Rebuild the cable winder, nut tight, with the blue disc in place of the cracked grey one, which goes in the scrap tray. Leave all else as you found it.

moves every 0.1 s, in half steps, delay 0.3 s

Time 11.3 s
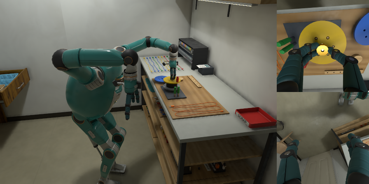C526 R490622454499600500522500597126t500425646i512574647m488574647e417568469 L566663641500600501499499600021t500520645i512482646m488482646e520604701

L500490500501612501500t500504500i500493500m500494500
L500496500501612501500t500505500m500494500
L501498501500612500500t500503500
L500500500500612500500i500498500e499498501
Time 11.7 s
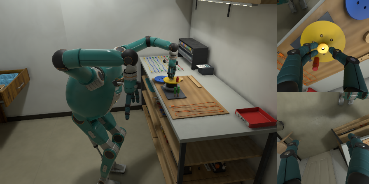C526 R490622454499600500523500597126t500425646i512574647m488574647e417568469 L566661641500600500553500585028t500524646i512479646m488479646e520603700

L499500501500612500500
L500500500500614500500
L501502501500612500500
L500500500500612500500
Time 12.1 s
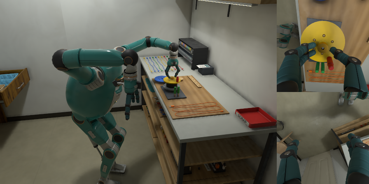C526 R490622454499600500523500597126t500425646i512574647m488574647e418568469 L566661641500600501600500508037t500528646i512474646m488473646e521604700

L500498500501612499500
L499500501501612499500e499500501
L499500501500612500500
L500500500500612500500
